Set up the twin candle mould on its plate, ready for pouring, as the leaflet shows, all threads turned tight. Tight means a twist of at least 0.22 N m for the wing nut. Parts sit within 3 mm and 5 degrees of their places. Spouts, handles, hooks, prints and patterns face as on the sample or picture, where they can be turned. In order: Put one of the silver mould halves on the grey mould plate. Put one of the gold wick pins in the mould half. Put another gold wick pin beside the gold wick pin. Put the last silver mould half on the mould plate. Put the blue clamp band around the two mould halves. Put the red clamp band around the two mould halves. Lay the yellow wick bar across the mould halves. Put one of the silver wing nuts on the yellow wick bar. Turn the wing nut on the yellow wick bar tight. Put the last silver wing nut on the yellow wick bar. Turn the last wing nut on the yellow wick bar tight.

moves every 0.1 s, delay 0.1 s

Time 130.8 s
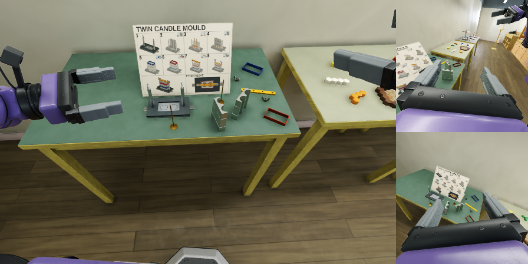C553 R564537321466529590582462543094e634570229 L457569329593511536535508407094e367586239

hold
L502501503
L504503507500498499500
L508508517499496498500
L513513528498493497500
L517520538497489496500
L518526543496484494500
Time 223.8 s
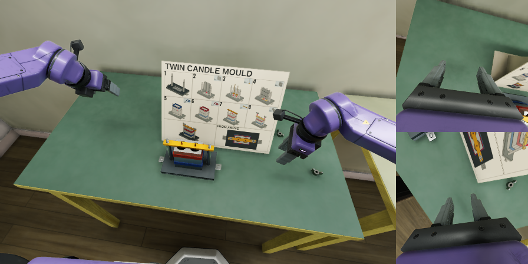C553 R570636326486599506538500593042e630575257 L421612376506585552599500488074e381545274

R566524493496506492500
R561523494497505493500
R553519495497504494500
R542516496498504495500
R530511497498503496500
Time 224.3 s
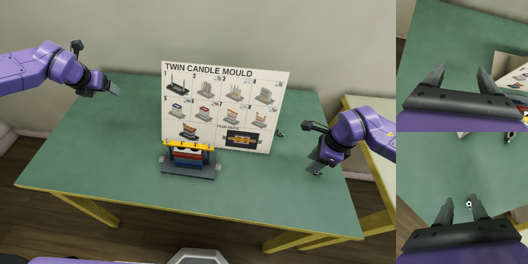C553 R596646323496600502545500589042e633575247 L421612376506585552599500488074e381545274

R519507498499502497500
R510503499
hold
hold
hold
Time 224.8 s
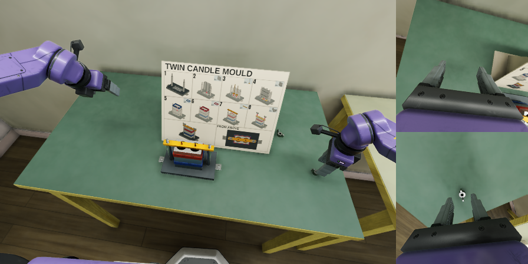C553 R605649322500600500548500588042e633575245 L421612376506585552599500488074e381545274

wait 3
R500504500
R500509500
R500516500
R499520500
R499521500500499500500
R499519500
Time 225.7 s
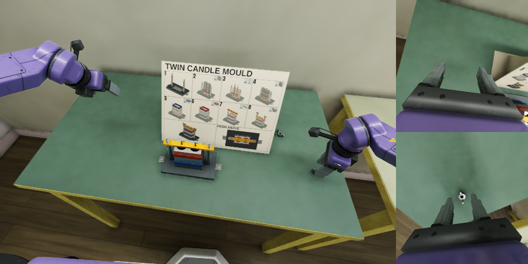C553 R605654322500600500548500588042e633576246 L421612376506585552599500488074e381545274

R500515499
R500510500
R500505500
hold
R500501500
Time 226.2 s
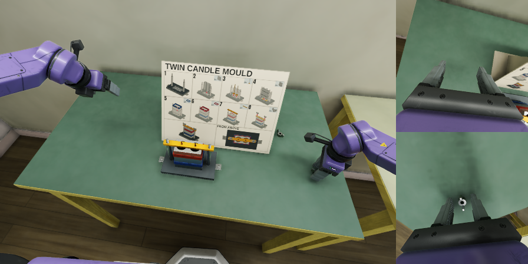C553 R605659322500600500547500588042e632577248 L421612376506585552599500488074e381545274

R500500500500500500460
R500500500500500500460
R500500500500500500476
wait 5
R497495501
R492489502500499500500
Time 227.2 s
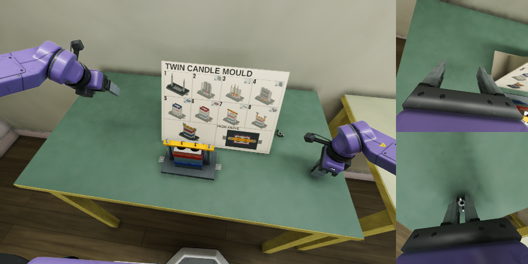C553 R605660322500600500547500588017e632577248 L421612376506585552599500488074e381545274

R479480507500497500500e498501507
R465475512500494500500
R450473517500492500500
R441473520500491500500
R436474521500490500500
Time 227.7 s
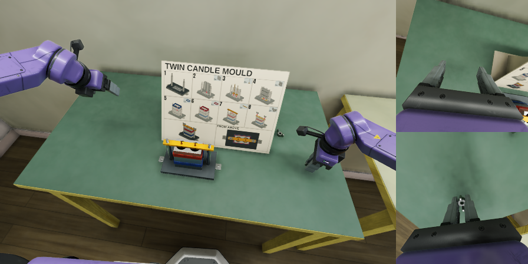C553 R595652326500600500542500591017e631577253 L421612376506585553599500488074e381545274

R434474521500490500500
R433474520500489500500
R433474518500490500500e472497546
R433475515500490501500
R432475513500490501500
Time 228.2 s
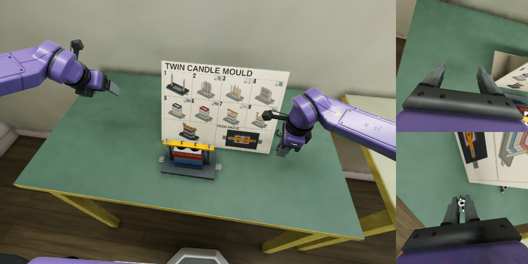C553 R568641334501600500528500596017e622575272 L421612376506585552599500488074e381544274

R432475510500490501500
R431475508500490500500
R431475507501490500500
R431476506501489500500e453490534
R431476506501489501500e450490531
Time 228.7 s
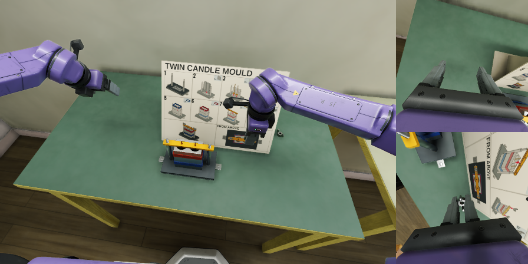C553 R539631339501600500514500599017e606571289 L421612376506585552599500488074e381544274

R431476506500489501500e445491529
R431475507500490501500
R431476506500490500500
R431481502501490500500
R432486498501490500500
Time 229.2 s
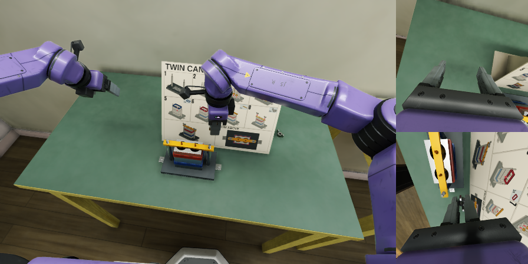C553 R510621342500600499499501600017e583567301 L421612376506585552599500488074e381545274

R436494492501490501500
R441501488500491501500
R450508485500492501500
R459511485500493501500
R471511487
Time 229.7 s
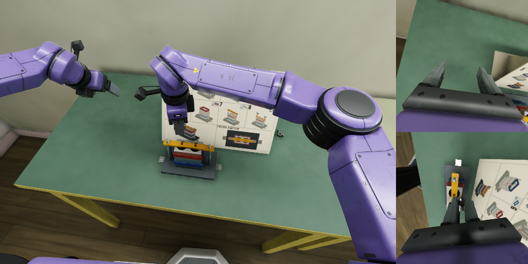C553 R484619339501600500485501599017e560565304 L421612376506585552599500488074e382545274

R482508491501497500500
R491505495500498500500
hold
hold
hold
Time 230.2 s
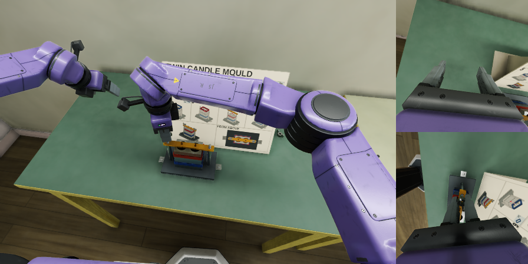C553 R475622335500600500480500598017e553567304 L421612376506585552599500488074e382545274

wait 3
R501501500
R501502500
R501505500
R500507499
R500508499
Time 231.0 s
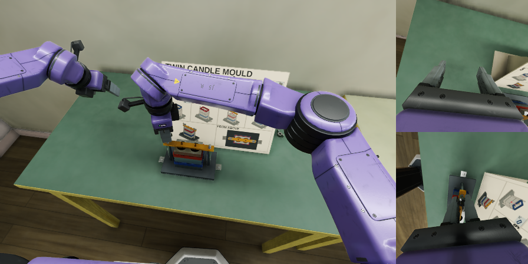C553 R476623335500600500480500598017e553567304 L421612376506585552599500488074e382545274

R500506499
R500504500
hold
hold
hold
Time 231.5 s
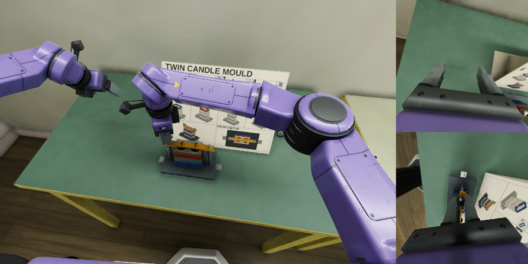C553 R476625335500600500480500598017e553568304 L421612376506585552599500488074e382545274

R500503500
R500506500
R500507500
R500506500501504500500
R500503500501521500500e502508500
R501502500501542500500
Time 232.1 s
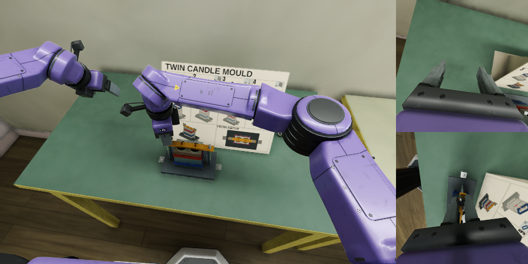C553 R475627335500600500482500598017e553569304 L421612376506585552599500488074e382545274

R500501500500558500500
R500501500500565500500
R500501500500567500500
R500501500500567500500
R500501500500566500500e501515499
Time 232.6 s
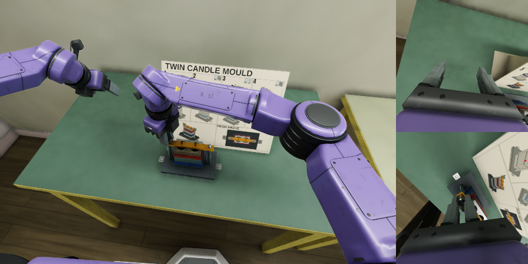C553 R475627335500600500560500580017e553573304 L421612376506585552599500488074e381545274

R500501500500566500500
R500501499500566500500
R500501499500563500526
R500501499500546500500
hold
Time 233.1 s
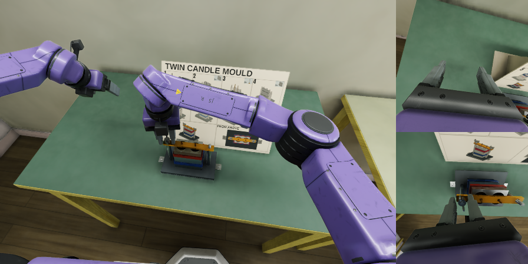C553 R476627335500600500600500507028e553579304 L421612376506585552599500488074e381545274

hold
R500499500500498500500
R500500500500478500500
R500500500500457500500
R500500500500440500500
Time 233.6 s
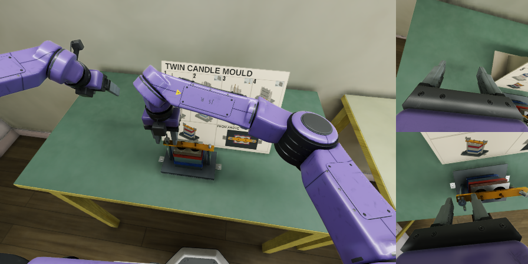C553 R475627335500600500600500497043e553580304 L421612376506585552599500488074e381545274

R501499500500434500500
R501499500500433500500e500489501
R501499500500432500500
R500500500500432500500
R500500500500432501500
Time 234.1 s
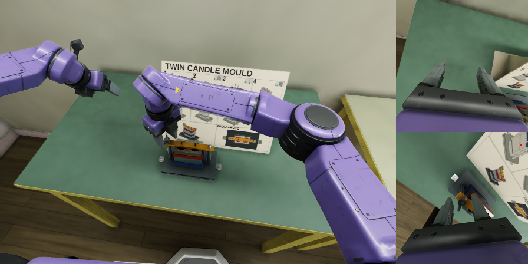C553 R476627335501600500561500579043e553574304 L421612376506585552599500488074e382545274

R500500500500433500500
R500500500500433500500
R500500500500432500500
R500500499499432500500
R500499500499432500500
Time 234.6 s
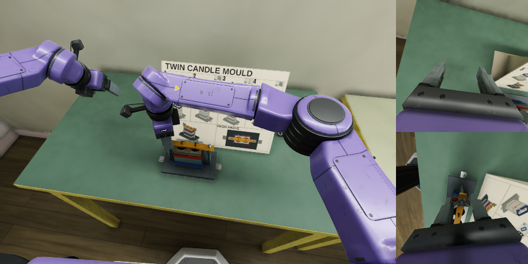C553 R476627335500600500468500595043e553569304 L421612376506585552599500488074e382545274

R500500500500433500500e501494499
R500499500500433500500
R501500501500436500487
R501499506500454500500
R502498513500475500500
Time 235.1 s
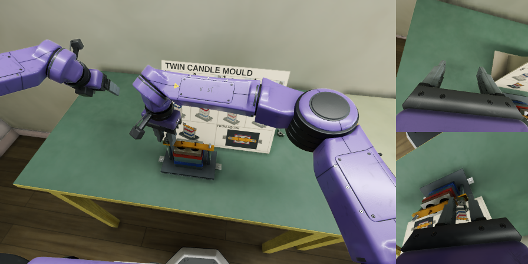C553 R476627335500600500407500536031e553565304 L421611376506585552599500488074e382544274

R504498519
R505498522
R505499519
R505499514
hold
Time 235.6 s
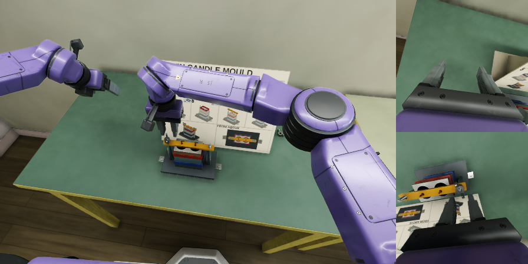C553 R477626342500600500401500515030e551564303 L421611376506585552599500488074e382544274

hold
hold
R501500500
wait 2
R500500500500500500470
hold
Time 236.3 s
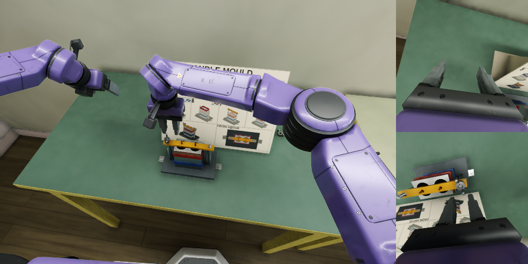C553 R478626344500600500401500515029e551564303 L421611376506585552599500488074e382544274

hold
hold
R503500498
R509500494
R512499488
R511499480
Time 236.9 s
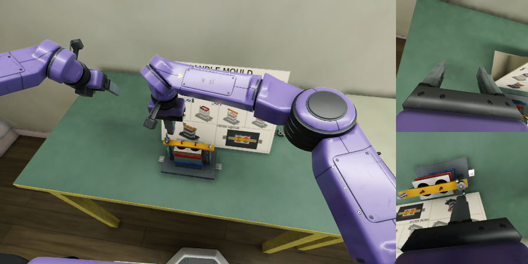C553 R479626343500600500401500515000e553564303 L421611376506585552599500488074e382544274

R505499473
R500500468
R494500468
R488500473
R481500482
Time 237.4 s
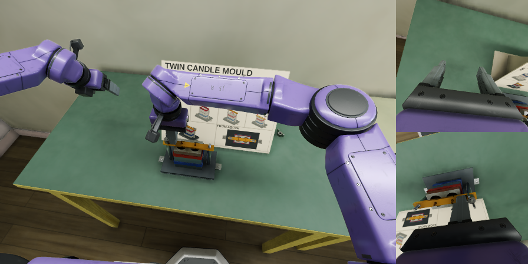C553 R481626333500600501401500515000e559563304 L421611376506585552599500488074e381544274

R475500492
R474501503
R476500511
R484500521
R494500529
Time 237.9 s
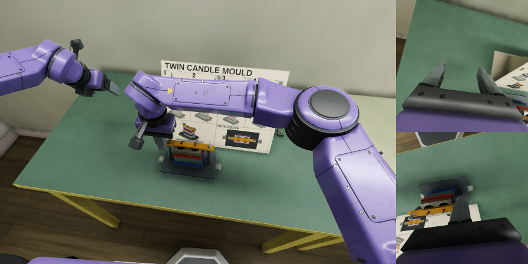C553 R472626329500600500401500515000e550564303 L421611376506585552599500488074e381544274

R505501532
R513501529
R519501519
R525500508
R526499497
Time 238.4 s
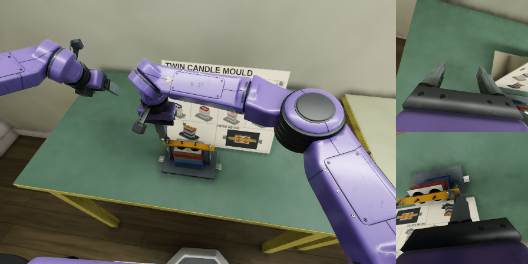C553 R473626341500600500401500515000e548564302 L421612376506585552599500488074e382544274

R525499488
R517500479
R507500471e517502502
R496500468
R487500470
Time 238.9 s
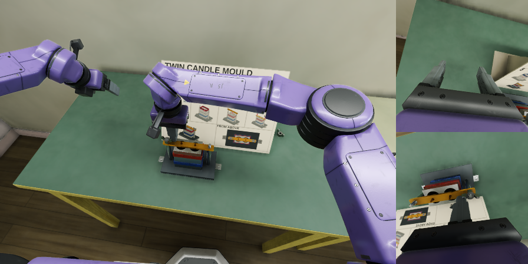C553 R481626337500600501401500515000e558563304 L421611376506585552599500488074e381544274

R481500480
R475500491
R474500503
R476500512
R484500521
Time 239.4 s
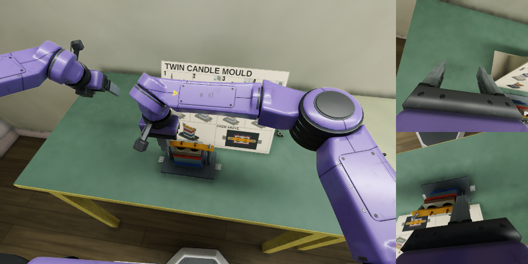C553 R474627329500600500401500515000e553565304 L421612376506585552599500488074e381545274

R494500529
R504500531
R513500529
R519500519
R525500508
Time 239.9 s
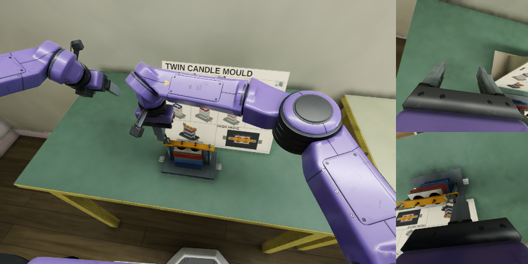C553 R471627339500600500401500515000e547566303 L421612376506585552599500488074e382545274

R526500497
R525500488
R517500479
R507500471
R496499468
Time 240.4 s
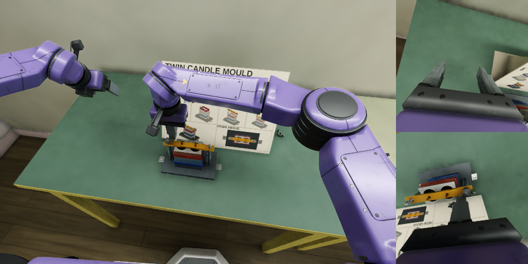C553 R480627339500600501401500515000e557565304 L421612376506585552599500488074e382545274

R488500471
R481499480
R475500491
R472500502
R476501512
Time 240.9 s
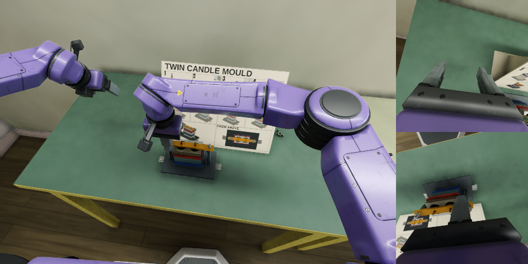C553 R477627329500600501401500515000e556564304 L421612376506585552599500488074e381545274

R484501521
R494500529
R504500531
R513500529
R520500519
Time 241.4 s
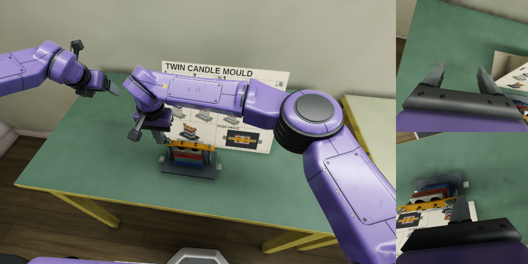C553 R470627337501600500401501515000e547565303 L421612376506585553599500488074e382545275

R526500508
R526500497
R524500488
R516500479
R506500471
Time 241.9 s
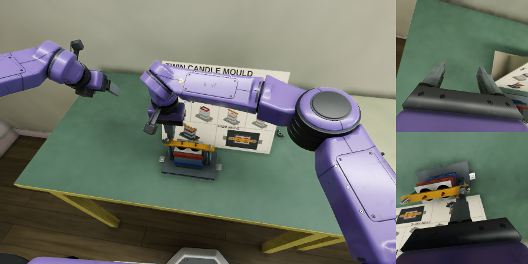C553 R479627340500600501401500515000e555565304 L421612376506585552599500488074e382545274

R496500468e507503501
R488500471
R481499480
R475500492
R473500503
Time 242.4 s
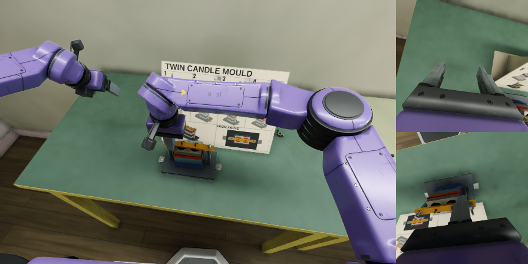C553 R479628330500600501401500515000e558565304 L421612376506585552599500488074e382545274

R476500512
R484500521
R494500529
R501500533
R503500534
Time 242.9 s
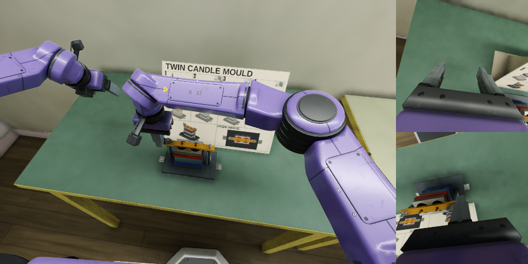C553 R470628334501600500401501515000e548566303 L421612376506585553599500488074e382545275

R506501527
R510501518
R516500509
R519500502
R516500499
